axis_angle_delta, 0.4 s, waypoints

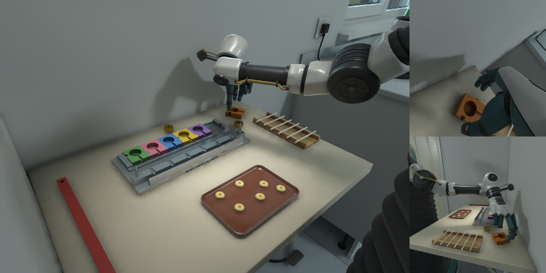R 458 -571 47, 0 0 -100, -18 -98 0, 72, tips 15 2 125, 24 89 126, 6 89 126, -10 41 60, -22 40 54. Base. Camera 370 268 425, 18 -83 -53, -97 -23 2

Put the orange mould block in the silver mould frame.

position: -0.4 0.0 2.1; rotation: 0.00 0.00 1.00 33.4; gripper: 7.2; thumb: 0.0 0.1 0.0; index: 0.0 0.1 0.0; middle: 0.0 0.0 0.0; ring: 0.0 -0.1 0.5; little: 0.1 -0.1 0.3
base: 0.1 0.0 0.0
